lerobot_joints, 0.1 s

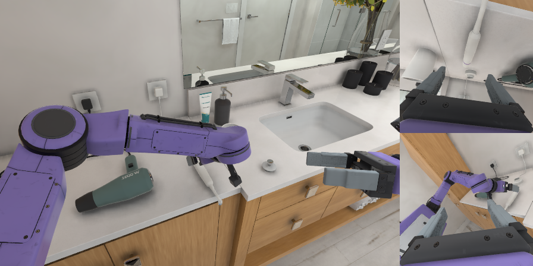R joints 138 35 29 94 68 -86 115, 496 -69 268, -20 98 -7, 89 15 -42, 94. L joints 114 29 61 94 36 102 -102, 622 210 97, 48 48 -73, -71 71 0, 94. Torso joints 753. Camera 132 33 560, 76 30 -58, 37 -93 0
{"right_j1.pos": 137.9, "right_j2.pos": 35.5, "right_j3.pos": 29.0, "right_j4.pos": 94.3, "right_j5.pos": 68.2, "right_j6.pos": -86.1, "right_j7.pos": 115.3, "right_grip.pos": 100, "left_j1.pos": 113.8, "left_j2.pos": 28.9, "left_j3.pos": 61.3, "left_j4.pos": 93.6, "left_j5.pos": 36.5, "left_j6.pos": 102.5, "left_j7.pos": -102.2, "left_grip.pos": 100, "t1.pos": 752.7}

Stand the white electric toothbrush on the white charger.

{"right_j1.pos": 138.0, "right_j2.pos": 35.5, "right_j3.pos": 29.0, "right_j4.pos": 94.3, "right_j5.pos": 68.2, "right_j6.pos": -86.1, "right_j7.pos": 115.2, "right_grip.pos": 100, "left_j1.pos": 113.6, "left_j2.pos": 28.9, "left_j3.pos": 61.2, "left_j4.pos": 93.4, "left_j5.pos": 36.5, "left_j6.pos": 102.3, "left_j7.pos": -102.2, "left_grip.pos": 76, "t1.pos": 752.7}
